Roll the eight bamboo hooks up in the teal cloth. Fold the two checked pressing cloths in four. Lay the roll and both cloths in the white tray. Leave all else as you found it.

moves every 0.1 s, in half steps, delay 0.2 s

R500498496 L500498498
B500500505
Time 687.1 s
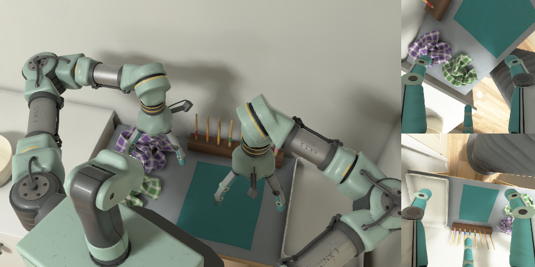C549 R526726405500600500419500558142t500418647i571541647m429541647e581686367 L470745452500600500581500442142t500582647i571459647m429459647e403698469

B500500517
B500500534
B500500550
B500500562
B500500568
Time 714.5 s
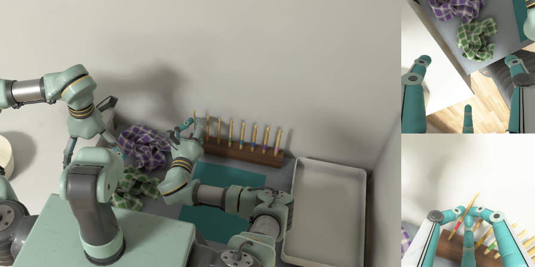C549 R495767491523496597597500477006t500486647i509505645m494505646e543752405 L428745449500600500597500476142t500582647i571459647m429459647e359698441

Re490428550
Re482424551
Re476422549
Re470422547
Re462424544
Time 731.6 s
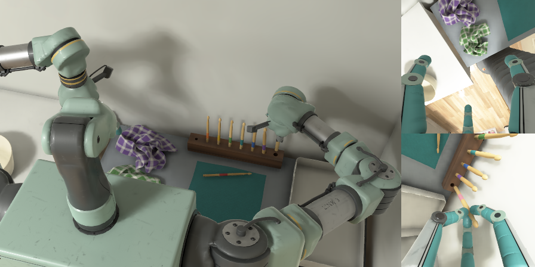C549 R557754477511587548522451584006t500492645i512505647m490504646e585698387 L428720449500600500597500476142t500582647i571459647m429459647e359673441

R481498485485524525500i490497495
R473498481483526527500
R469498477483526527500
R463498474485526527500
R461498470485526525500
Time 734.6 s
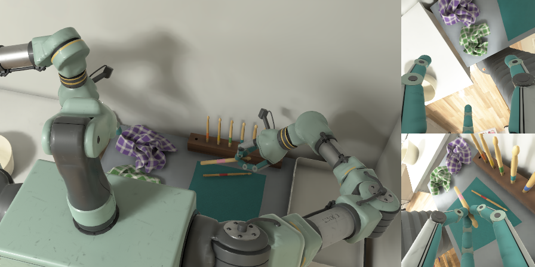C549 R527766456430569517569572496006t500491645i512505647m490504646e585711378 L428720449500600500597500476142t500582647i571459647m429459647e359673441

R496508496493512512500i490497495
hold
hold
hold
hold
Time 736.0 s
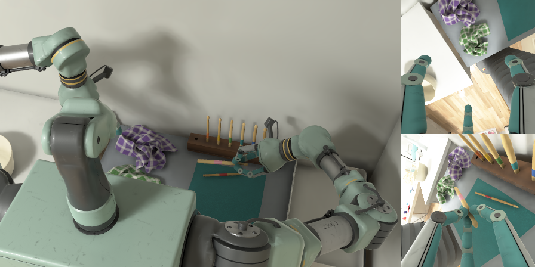C549 R526769456424562521559579484006t500491645i512505646m490503646e584714376 L428720449500600500597500476142t500582647i571459647m429459647e359673441

R504512496
R508528494
R510542492
R510544492
R510542492
R510540492
R508538492
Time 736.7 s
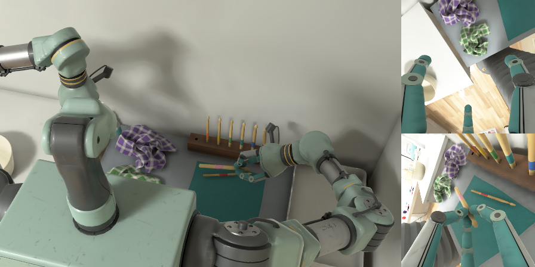C549 R528776455424562521559579484006t500491645i512505646m490503646e582718376 L428720449500600500597500476142t500582647i571459647m429459647e359673441

R508534494i489496494
R506532494
R506530496
R504528496i489497495
R502524496
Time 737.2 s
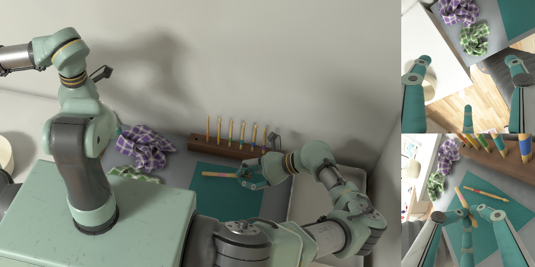C549 R529783454424562521559579484006t500491645i512504646m490503646e580722376 L428720449500600500597500476142t500582647i571459647m429459647e359673441

R502522496
R500520498
R500520498
R500520498
R500518498
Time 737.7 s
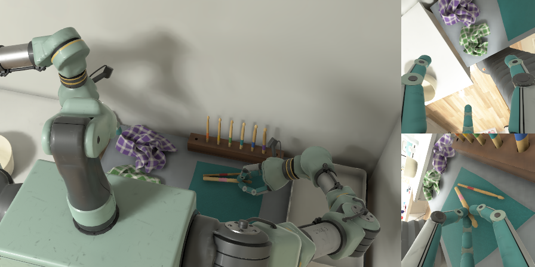C549 R530789454424562521559579484006t500491645i512504646m490503646e577725377 L428720449500600500597500476142t500582647i571459647m429459647e359673441

R500514498
R498510498
R498506496i492498496m508498496
Rt500501500i497499499m503499499
R500500498t500499500i501500500m499500500
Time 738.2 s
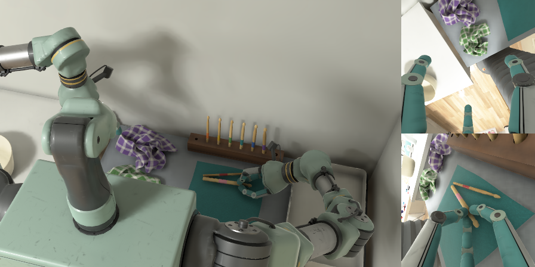C549 R530793454424562521559579484006t500491645i513504646m490503646e575726377 L428720449500600500597500476142t500582647i571459647m429459647e359673441

Rt500497500i502501500m498501500
Rt500496500i503502500m497502500
Rt500495500i503502499m497502499
Rt500493501i504504500m495505500
Rt500494501i502503500
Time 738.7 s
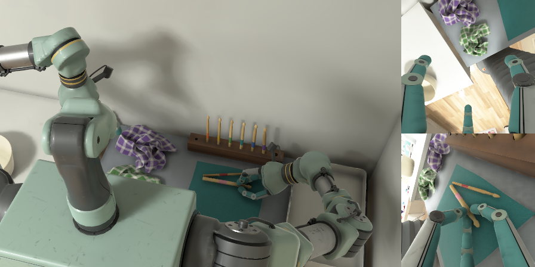C549 R530793454424562521559579484012t500488645i515506647m487505646e575726378 L428720449500600500597500476142t500582647i571459647m429459647e359673441

Rt500495501
Ri500502500
Rm499501500
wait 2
R500484496
R502472496
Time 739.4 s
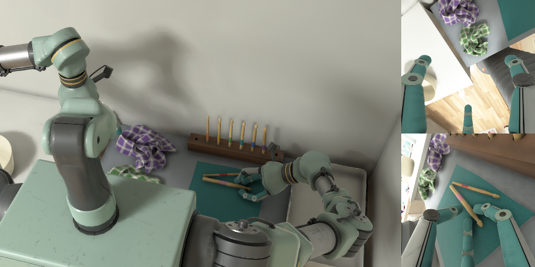C549 R530793454424562521559579484025t500480647i518510646m482510646e575726378 L428720449500600500597500476142t500582647i571459647m429459647e359673441

R504462496
R504460496
R504460496
R506460496
R504458496
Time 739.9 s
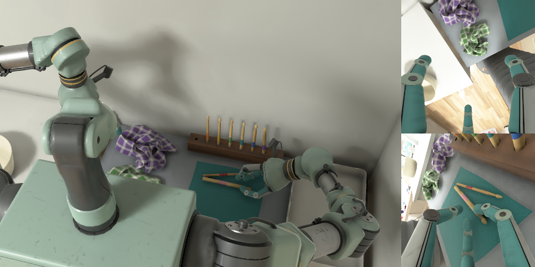C549 R531786454424562521560579484025t500480647i518510646m482510646e579723376 L428720449500600500597500476142t500582647i571459647m429459647e359673441

R504460496
R504472496
hold
R500492498
hold
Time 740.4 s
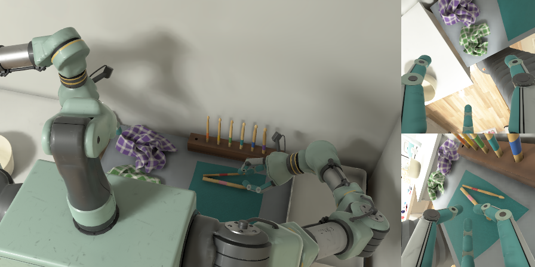C549 R532781453424562521560579484025t500480647i518510646m482510646e582720375 L428720449500600500597500476142t500582647i571459647m429459647e359673441

hold
hold
R502482502506490490500
R504466506511482482500
R506452510515476475500
R505450512517474473500
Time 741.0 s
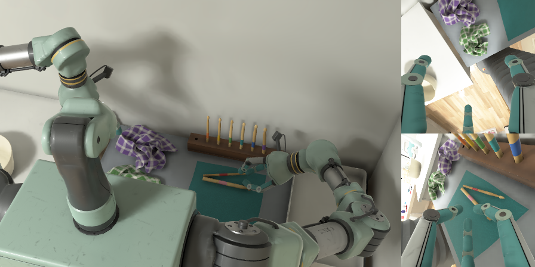C549 R532780454425563520562578486025t500480647i518510646m482510646e582718376 L428720449500600500597500476142t500582647i571459647m429459647e359673441

R503450512517472471500
R503452514517472471500
R505454514517472471500
R505456514517472471500
R505456512517472471500
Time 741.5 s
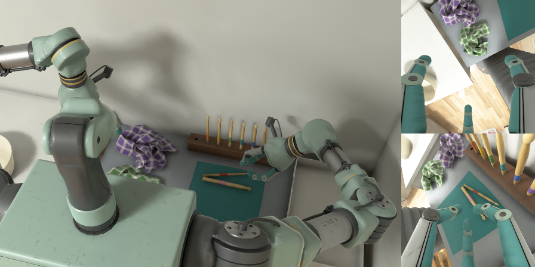C549 R534771457435575515576564508025t500480647i518510646m482510646e584710380 L428720449500600500597500476142t500582647i571459647m429459647e359673441

R505458512517472471500
R505460512517472471500
R505464514517472471500
R505466514517472471500
R505470514517474471500
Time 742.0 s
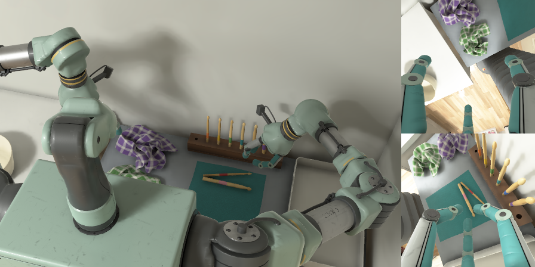C549 R536762460451586513584543533025t500480647i518510646m482510646e584704384 L428720449500600500597500476142t500582647i571459647m429459647e359673441

R505472512515474471500
R505476514517474471500
R505478514517472471500
R505482514517472471500
R505484514515472473500
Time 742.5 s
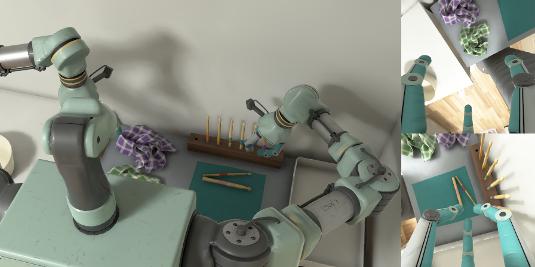C549 R538757463467593516582520553025t500480647i518510646m482510646e583699388 L428720449500600500597500476142t500582647i571459647m429459647e359673441

R507486514515474473500
R509488516515474473500
R509490518517474473500
R509490520517474473500
R509490520515476475500
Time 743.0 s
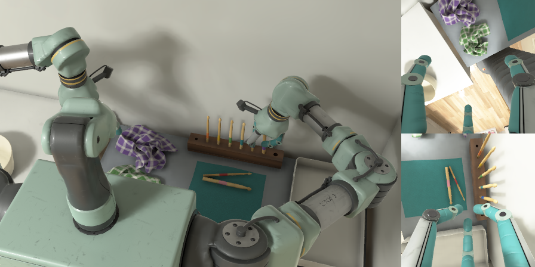C549 R540755467480596521573500568025t500480647i518510646m482510646e582697391 L428720449500600500597500476142t500582647i571459647m429459647e359673441

R511490523515476475500
R511492523515476475500
R511492521517474473500
R509494518517474473500
R509494516517474473500
